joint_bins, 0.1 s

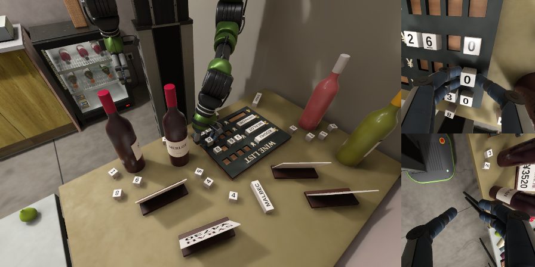R joints -2 -61 144 0 -104 2, 111 -222 1045, 33 -1 -95, 95 0 33, 37, tips 0 -28 146, 12 26 146, -12 26 146. L joints -35 -4 83 21 -60 129, 366 6 864, -4 21 -98, 21 -95 -22, 20, tips 0 19 145, 12 -18 146, -12 -18 146. Torso joints 831. Base. Camera 794 -213 1389, -64 28 -72, 40 92 -1

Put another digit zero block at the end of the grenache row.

128 128 128 128 128 128 76 128 128 128 128 128 128 128 128 128 128 128 128 128 128 128 11 128 128 128 128 128 128 128 128 128 128 128 128 128
